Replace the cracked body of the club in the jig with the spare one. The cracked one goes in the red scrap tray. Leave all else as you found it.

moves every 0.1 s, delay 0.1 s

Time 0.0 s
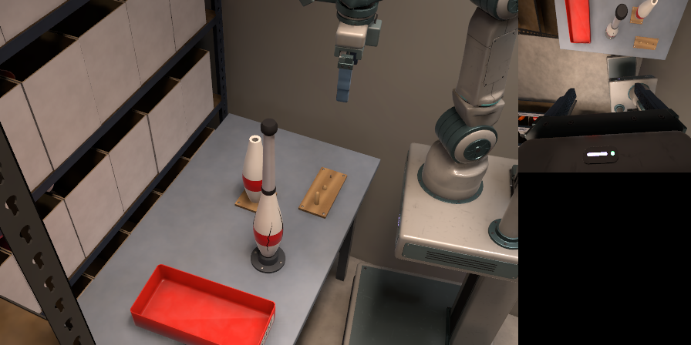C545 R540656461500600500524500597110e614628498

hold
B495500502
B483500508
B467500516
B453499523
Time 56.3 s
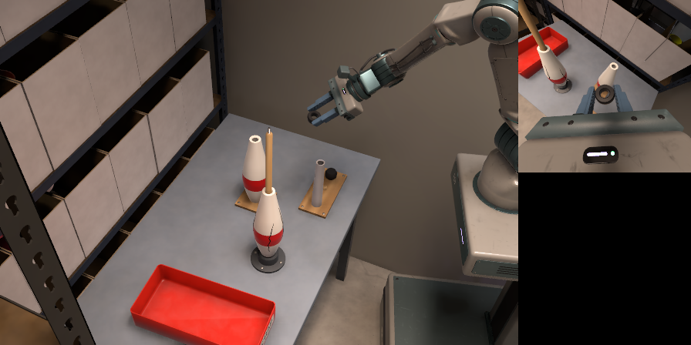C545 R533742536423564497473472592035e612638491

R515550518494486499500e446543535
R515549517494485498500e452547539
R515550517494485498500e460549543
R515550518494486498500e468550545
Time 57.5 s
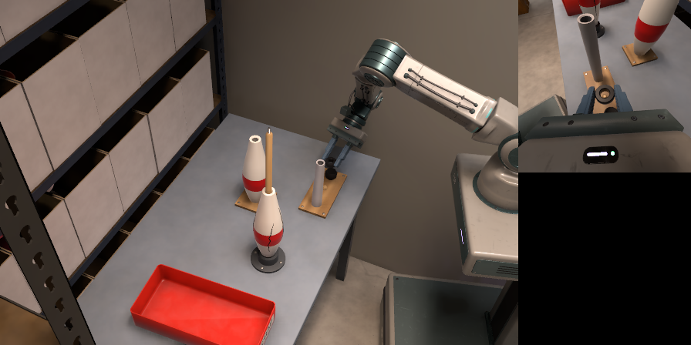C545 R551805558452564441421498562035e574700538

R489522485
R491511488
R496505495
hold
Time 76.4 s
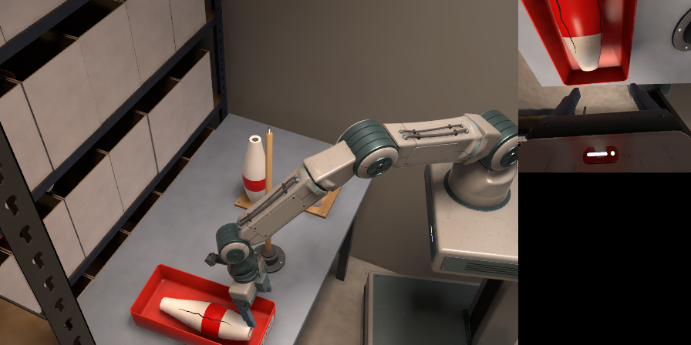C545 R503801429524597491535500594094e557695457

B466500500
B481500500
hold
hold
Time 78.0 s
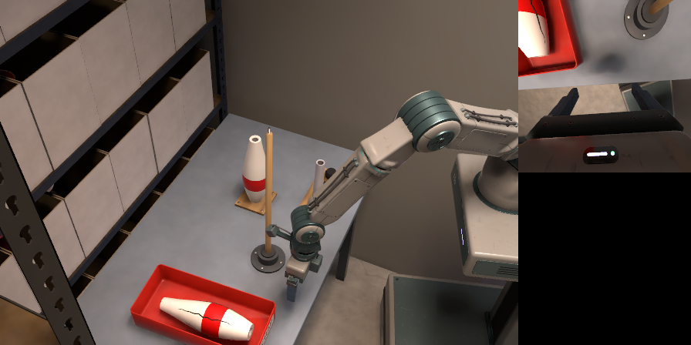C545 R525803452493600502541502591100e581675457

R512503549505504519500
R509503549505504519503
R505503548505504519500
R502503548505504519500
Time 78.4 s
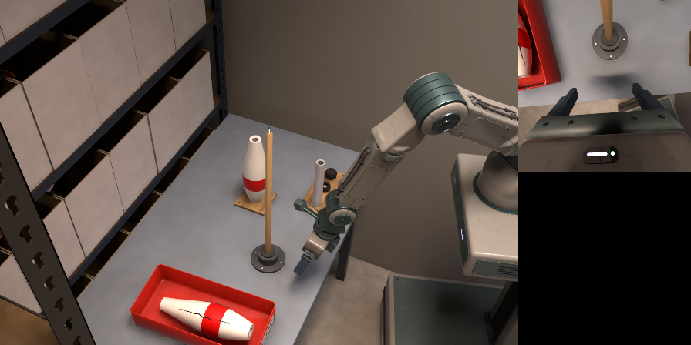C545 R530805473467594509545507589103e583669462

R498502548506505518500
R494501547507506518500
R489501546508506517500
R485502545509506517504
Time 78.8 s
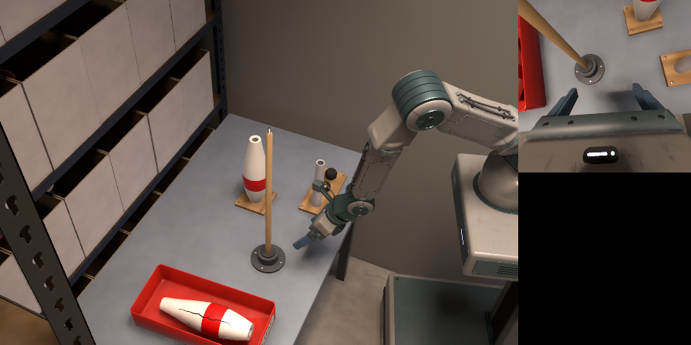C545 R529806493444581520549513586103e578673468

R481501544510507516500
R479501542511508514500
R476500541512509512500
R474500540513510511500
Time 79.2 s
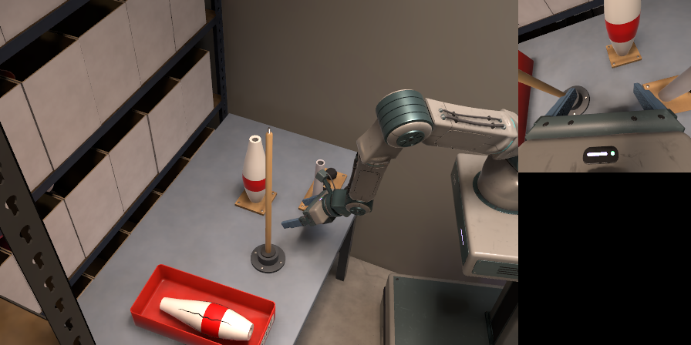C545 R522806512431562536554512583107e572685467

R472500537515510509500
R472500534515510508503
R476500527512509506500
R482501521509507504500
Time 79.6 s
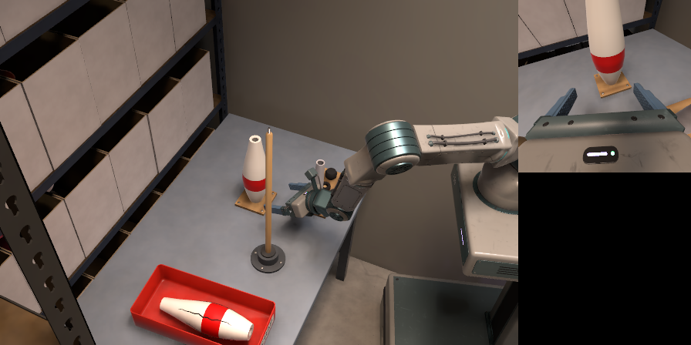C545 R510806528430543557564505576108e568701462

R490501512506505502500
R495500505
hold
R500500501
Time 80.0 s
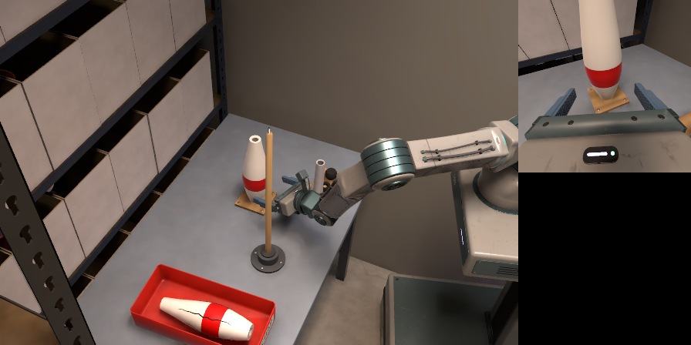C545 R505806534433535566570500571110e567709460

hold
hold
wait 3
R500500499
hold
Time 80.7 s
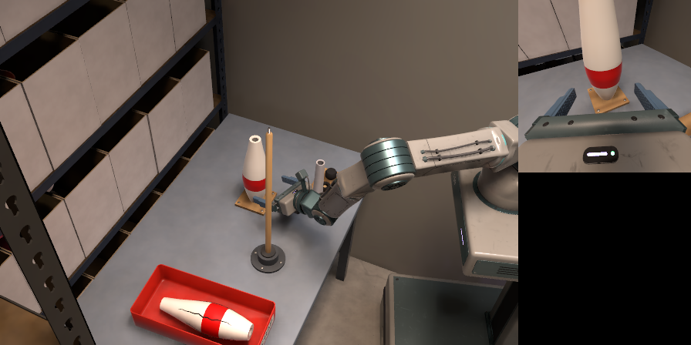C545 R505806534433535566570500571110e567709461

hold
hold
R491500509
R481499519
R476499525
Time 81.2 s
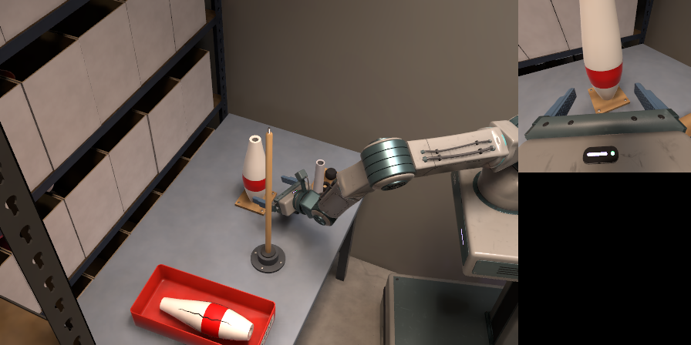C545 R504806535433535566570500571110e566709461

R477498525
R481498520
R486499514
R492499507
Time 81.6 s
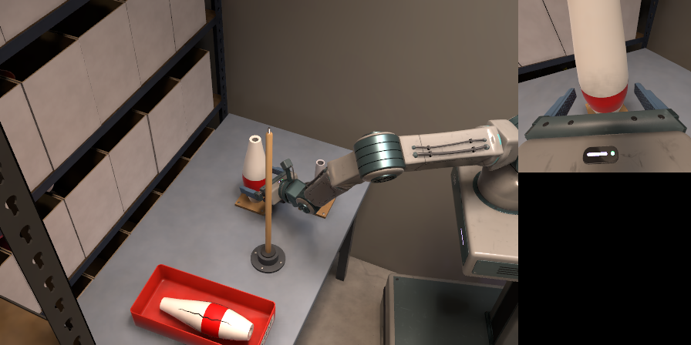C545 R494806545433535566570500571110e564712469

hold
hold
R501499500501500500460
R500500500501500500460
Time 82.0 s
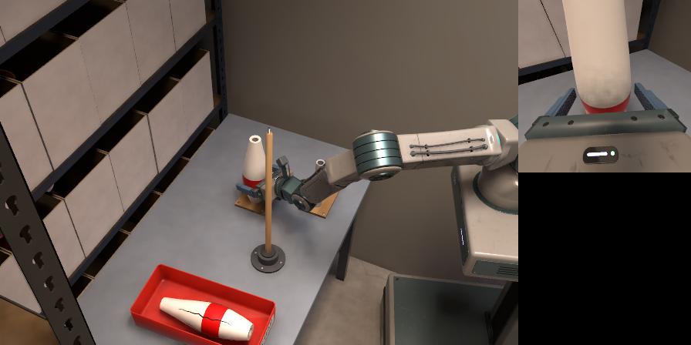C545 R492806547433535566570500571110e563712471

R500500500500500500460
R500500500500500500460
R500500500500500500490
R500500500500500500490
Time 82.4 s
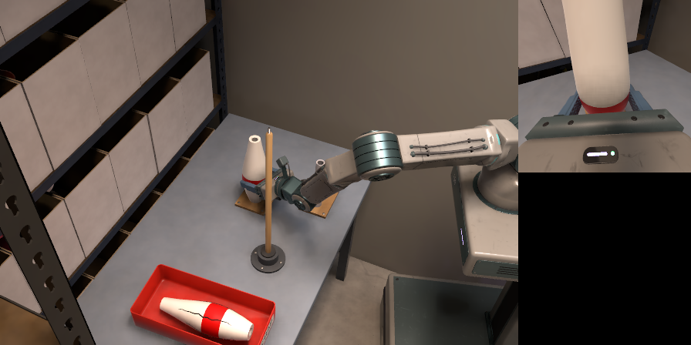C545 R492805547433534566570499571077e563712471

R500500500499500500490
hold
hold
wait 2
R500494500
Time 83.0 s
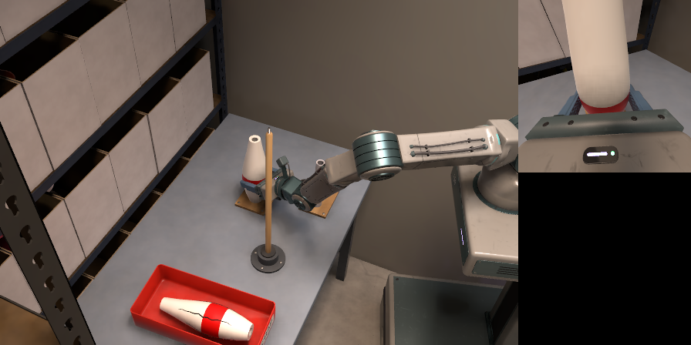C545 R492805547433535566570500571077e563712471

R500487500
R500479500500500501500
R500475500
R500470500
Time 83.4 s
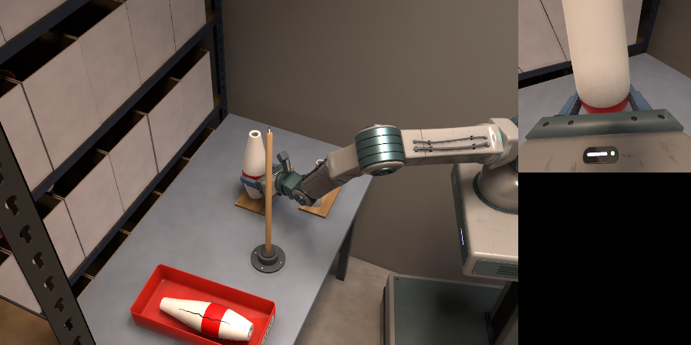C545 R492799547433534566570500571077e564708471

R500465499
R500457496500499500500e511466493
R500451493500497500500
R501448488500495500500
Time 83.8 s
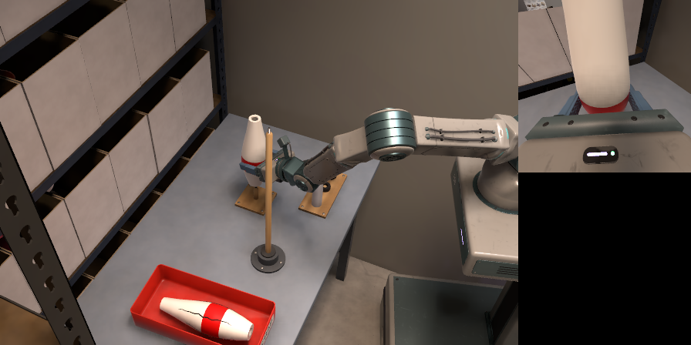C545 R492783546432534565569500572077e567695469

R502449484500493500500
R502449481501492500500
R502449479501492500500
R502450479500492500500
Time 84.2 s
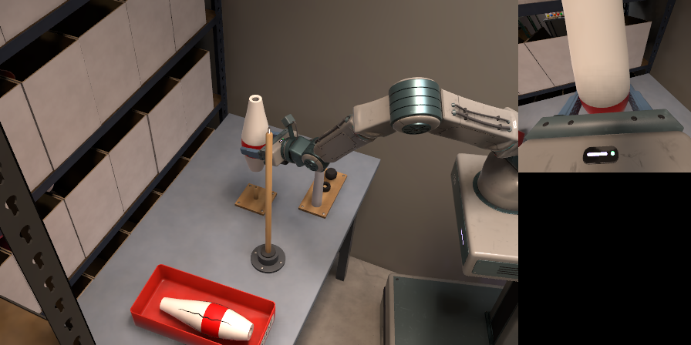C545 R493762538426534557561500579077e576676468

R502450479500492500500
R502450480500492500500
R502450479500492500500
R502450479500491500500
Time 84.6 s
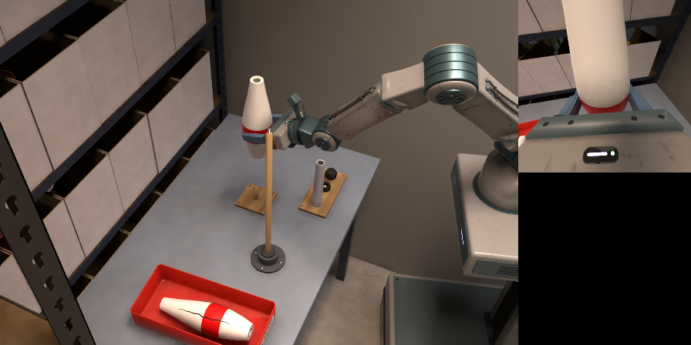C545 R494741529419534548551500586077e590658469

R502450479500491501500
R503450479500492501500
R503450479500492500500
R502449479500492500500
